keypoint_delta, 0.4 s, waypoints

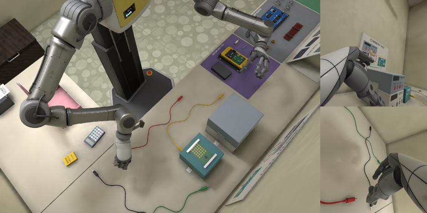R -264 1137 259, -45 88 -13, 22 -3 -98, 10, tips 17 32 122, 18 70 124, 7 47 80, -11 44 71. L 353 1068 665, -64 30 -71, -38 67 63, 104, tips 9 10 133, 25 -112 135, 6 -113 135, -11 -113 131. Camera 1234, -6 91 42, 100 7 0

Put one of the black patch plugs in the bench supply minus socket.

R449505462517504550489503541t500500500i500500500m500500500r500500500 L500500500t500500500m500500500
